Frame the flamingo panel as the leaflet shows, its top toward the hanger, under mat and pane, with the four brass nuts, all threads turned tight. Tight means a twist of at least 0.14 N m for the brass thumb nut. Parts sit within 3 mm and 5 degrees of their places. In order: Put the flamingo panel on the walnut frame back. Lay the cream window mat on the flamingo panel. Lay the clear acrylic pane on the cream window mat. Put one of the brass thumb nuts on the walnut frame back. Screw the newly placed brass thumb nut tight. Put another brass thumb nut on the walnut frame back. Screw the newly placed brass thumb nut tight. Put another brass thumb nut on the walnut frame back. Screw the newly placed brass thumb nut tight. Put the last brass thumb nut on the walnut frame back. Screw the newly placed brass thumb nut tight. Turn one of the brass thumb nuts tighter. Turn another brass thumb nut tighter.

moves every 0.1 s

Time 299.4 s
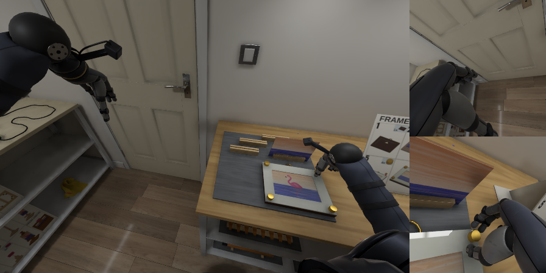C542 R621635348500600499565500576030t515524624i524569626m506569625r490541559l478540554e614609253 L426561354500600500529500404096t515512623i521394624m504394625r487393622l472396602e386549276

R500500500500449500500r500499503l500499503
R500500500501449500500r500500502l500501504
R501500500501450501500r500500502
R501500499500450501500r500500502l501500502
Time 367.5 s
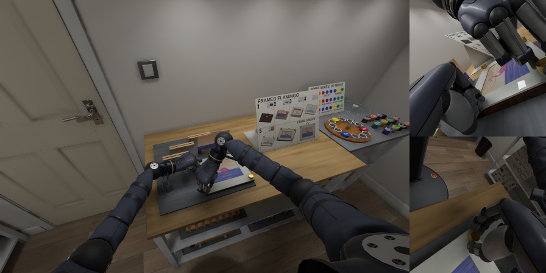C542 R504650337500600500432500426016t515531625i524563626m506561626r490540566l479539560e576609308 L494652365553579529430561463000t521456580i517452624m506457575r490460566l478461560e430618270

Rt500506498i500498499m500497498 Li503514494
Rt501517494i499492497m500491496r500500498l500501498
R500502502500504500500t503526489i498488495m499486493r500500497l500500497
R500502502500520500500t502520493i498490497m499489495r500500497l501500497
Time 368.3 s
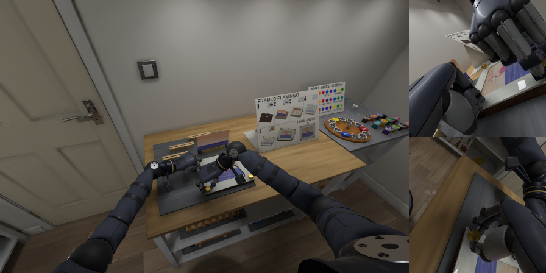C542 R504650337500600500401500486012t511534624i525560625m507561625r491540560l479539555e587614297 L494652365553580529430561463000t521456580i517452624m506457575r490460566l478461560e430618270

R500501503500511501500t508529487l500500498
Rm498484492r500501498l500501498
Rt510528487i497487495
Rt508522492i498490497m499488495
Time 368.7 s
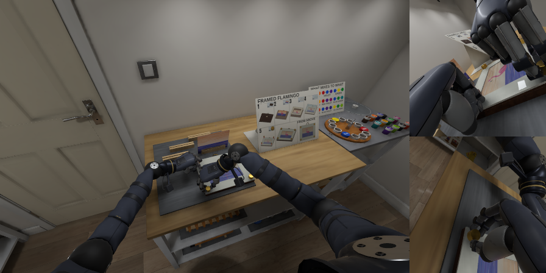C542 R504650337499600501401499490010t512535623i524561625m505558624r491541558l479540552e589614295 L494652365553580529430561463000t521456580i517452624m506457575r490460566l478461560e430618270

R499500502499499500500t502507498i499496499m501497499
R499500502499498499500t499498500i499500500m501503501r500499501l500499501
R499500501500496499500t499497500i499501499m501504500
R500499501500491500500t499497500i500502499m501505500 Li503513495
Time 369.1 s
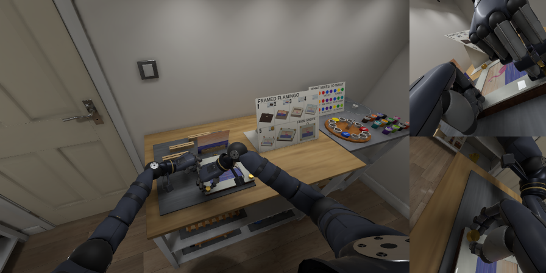C542 R504650337500600500401500485017t511531624i524563625m506562625r491540559l479539553e588614296 L494652365553580529430561463000t521456580i517452624m506457575r490460566l478461560e430618270

R500500501499480500500t500497500i500503500m501505500
R500500502499472500500t502494500i500506500m501506500r500500503l500500503
R500501502500479500500m500504500 Li502511495
R499501502t503497500i500502500l501499503
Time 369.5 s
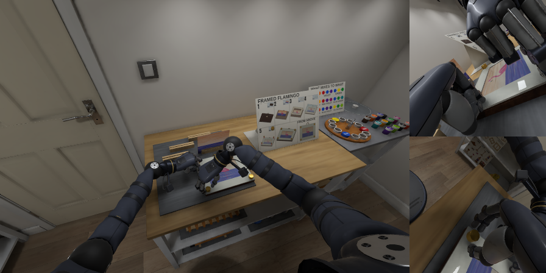C542 R504650337500600500410500456028t513525624i524569625m507568625r491539561l479539556e584612301 L494652365553580529430561462000t521456580i520454624m506457575r490460566l478461560e431618270

Rt502499501r500500502l500500502
Rl500500502 Li498511495
Rr499500502l500500502
Rr499500502 L498517496
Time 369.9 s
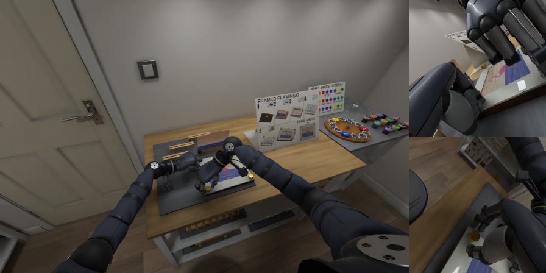C542 R504650337500600500410500456029t515525625i524568625m507569625r490539564l479539558e584612302 L494652365553580529430561462000t521457580i518455624m506457575r490460566l478461560e430618270

R500501502l500500502 Li502509496
Rr500501502 Li503511495
R500501501
hold
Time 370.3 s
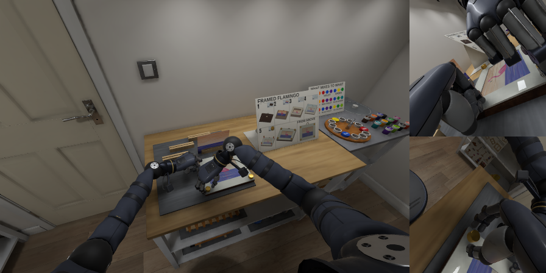C542 R504649337500600500410500456029t515525625i524568625m507569625r490540566l478539560e584612302 L494652365553580529430560463000t521457580i518455624m506457575r490460566l478461560e430618270

hold
Li502510495
Rt500506500i499497501m500495500 Li502509495
R499502502 Li501509496
Rt500506500i500495500m500495500 Li501508496
R499503502t500506500i500494500m500495500 Li498506497
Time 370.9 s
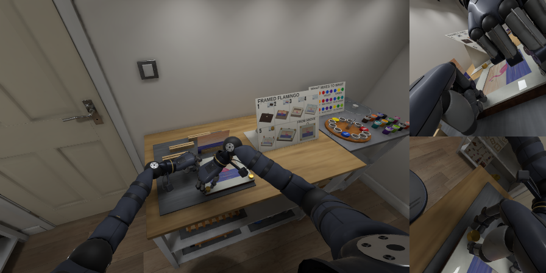C542 R504650337500600500410500456019t515530625i524565626m507564625r490540566l478539560e584612301 L494652365553580529430560462000t521457580i521453624m506457575r490460566l478461560e430618270

Rt500501500i500494500m500495500 Li496506497
Ri500496500m499500500 Li501508496
R500503502499501500500t502514496i499495498m499495498r500500499l501501499 Li500509496
Rt503526490i498491496m499490495r500500497l501500497 Li501511495
